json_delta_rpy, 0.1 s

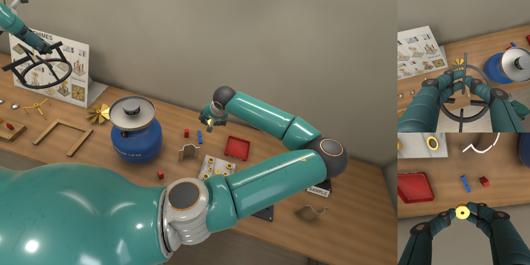R 508 -290 888, 38 6 -92, 16 98 13, 17, tips 0 -22 146, 12 13 147, -12 12 146. L 492 257 1129, 41 -22 -89, -49 -87 -1, 0, tips 0 8 145, 12 -7 146, -12 -7 146. Camera -40 -218 1502, 62 -4 -79, 9 -99 11

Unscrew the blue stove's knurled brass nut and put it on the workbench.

{"right": {"position": {"x": 1.6, "y": -5.8, "z": -16.0}, "rotation": {"roll": 0.1, "pitch": 3.0, "yaw": -2.7}, "grip": 0.01}}
